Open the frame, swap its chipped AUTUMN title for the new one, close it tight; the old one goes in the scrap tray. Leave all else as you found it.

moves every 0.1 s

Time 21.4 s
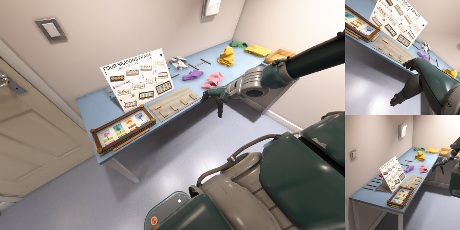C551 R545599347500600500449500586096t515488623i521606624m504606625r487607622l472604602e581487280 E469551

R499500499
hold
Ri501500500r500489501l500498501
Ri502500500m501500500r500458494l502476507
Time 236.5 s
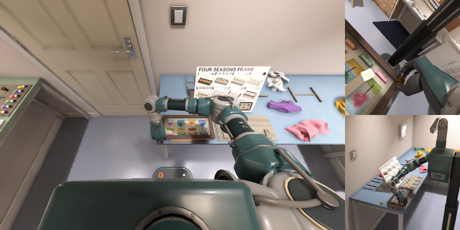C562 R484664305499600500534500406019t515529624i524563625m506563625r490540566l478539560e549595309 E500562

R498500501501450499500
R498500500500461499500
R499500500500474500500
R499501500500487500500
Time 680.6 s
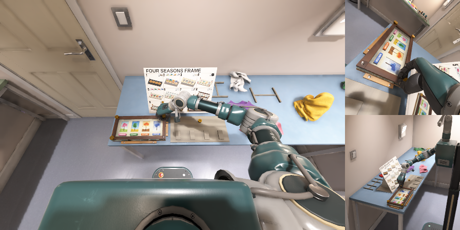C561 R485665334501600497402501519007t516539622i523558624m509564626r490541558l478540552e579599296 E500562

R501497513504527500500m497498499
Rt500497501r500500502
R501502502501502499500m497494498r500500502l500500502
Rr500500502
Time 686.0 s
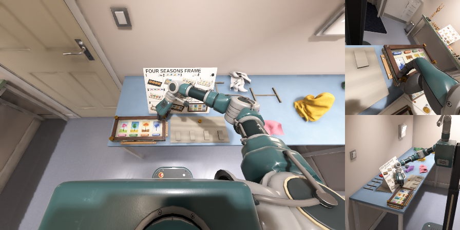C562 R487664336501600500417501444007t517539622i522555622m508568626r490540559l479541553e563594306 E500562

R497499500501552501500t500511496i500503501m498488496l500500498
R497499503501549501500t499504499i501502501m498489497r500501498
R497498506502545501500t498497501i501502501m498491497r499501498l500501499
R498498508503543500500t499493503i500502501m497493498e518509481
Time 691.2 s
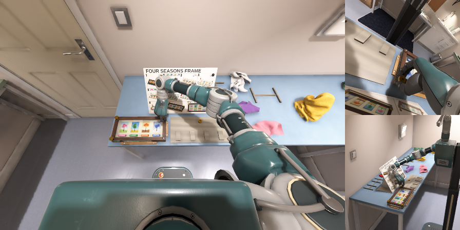C562 R487665337501600500472501404015t515534623i524562624m507566625r490540561l479540555e544590312 E500562

R500499497500552501500t501513496r500500497l500500498
R499499497501552501500t502515495i499493498m499490497l500500498
R498499497501552501500t503518494m499488496r499501498l500500498e549508480
R498499498501553501500t504520492i499497499m498485494r499501498l500501498
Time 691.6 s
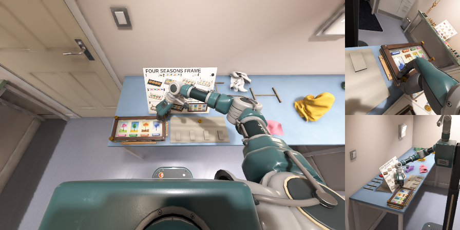C562 R486664336501600500413501451006t517540622i523555622m508568626r490541558l479540552e565594306 E500562

R497499501501550501500i499497499m498487495
R497499504501545501500t500512495i499496499m498485495r500501499l500501499
R498499508502542500500t499506498i499496499m498487495r500502499e521506483
R500499509503540500500t498484506i501506502m498498500r500501501l500500501e515509482
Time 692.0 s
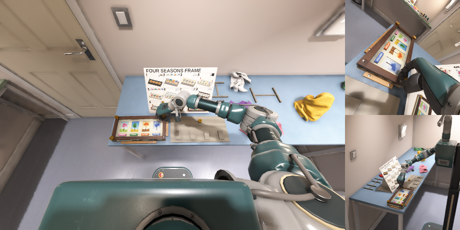C561 R485665334501600498401501514000t516547619i522557623m509563625r490542556l478541551e578596299 E500562

R502498511503527500500i501506502m497499500r500499507l501498506
hold
Rm497498500l500499504
Rm497493498r500500502l500500502
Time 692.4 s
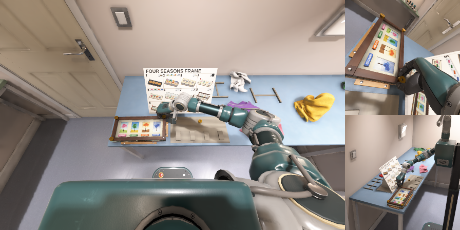C562 R485664336500600499405500530018t515531625i523562625m507567627r490541563l479539557e580598294 E500562

Rm498493498r500500502l500500502
Rm499493498r500500502
R499499498500500500500m500492497
Rm500491497r500499501l500500501
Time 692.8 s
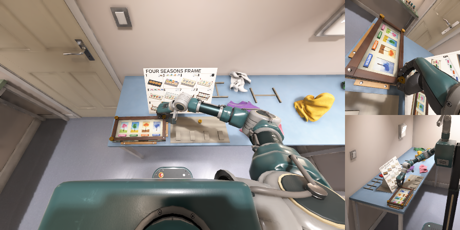C562 R485664336499600500405499530018t515531625i523563625m505565626r490541565l479539559e580598294 E500562

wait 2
Rm500491496
R501501499t500498499i500503500m500495496
R502503500501497498500t500494499i500506500m501498496
R502504500501493498500t500493499m501500497
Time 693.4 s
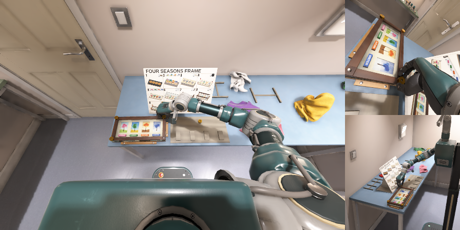C562 R485664336499600500404499529022t515528624i523565625m505565625r490540566l478539560e580598294 E500562

R502503500500484498500t500496500
R502503500500475498500m501499498
R501502500500466498500m501499499
R500501499500460499500m501500500
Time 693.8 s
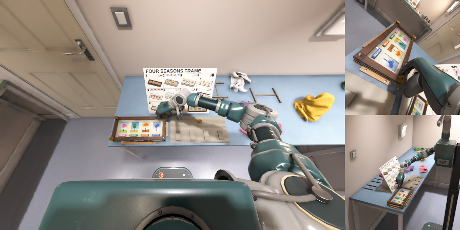C562 R486665337501600501400501495028t515524624i523569625m506567623r490540566l478539560e576595299 E500562

R500501499499455499500
R501501500499450499500m500500501
R500500501500447499500
R500500501500446499500m500500501
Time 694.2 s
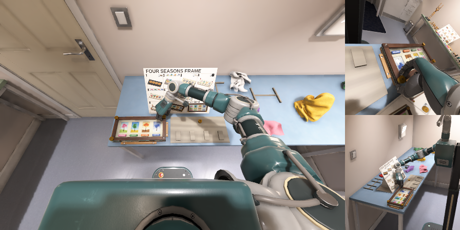C562 R486665337500600500429500430031t515524624i523573626m507567624r490540566l478539560e560593308 E500562

R502500500500446498500i501495499m500501501
R504501500500446498500i501493499e447486514
R507501500500446497500i503492499e449485510
R510501501500446496500i504491499m500501500e455488504
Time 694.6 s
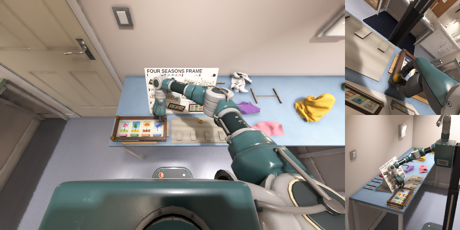C562 R484665337498600500490500400032t515524624i519574626m506568625r490540566l478539560e539588313 E500562

R514501503501454496500i505491499e468491502
R518502506501467496500i506492499e482493501
R513502505501480498500i505497499
Ri502501500
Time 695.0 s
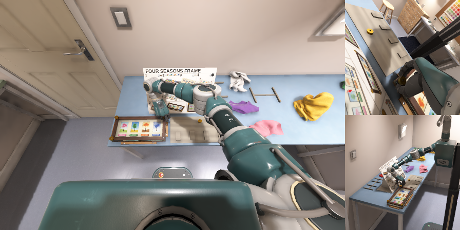C562 R486665338500600499548499412027t515524624i524564625m506568625r490540566l478539560e529585314 E500562

Ri500504501
Rm500501501
hold
hold
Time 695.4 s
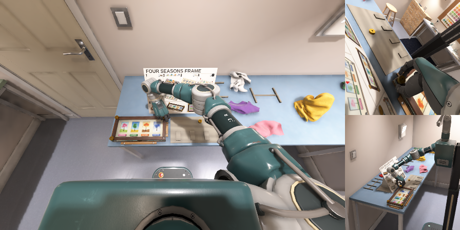C562 R486665338501600500550499413029t515524624i524568625m507569625r490540566l478539560e529585314 E500562

Rt500503501i500496500m500498501
R500501499500501500500t500504500i500494500m500496500
R500501499500504500500t500505500m500495500
R499501499501508500500t500502500i499499500m500499500
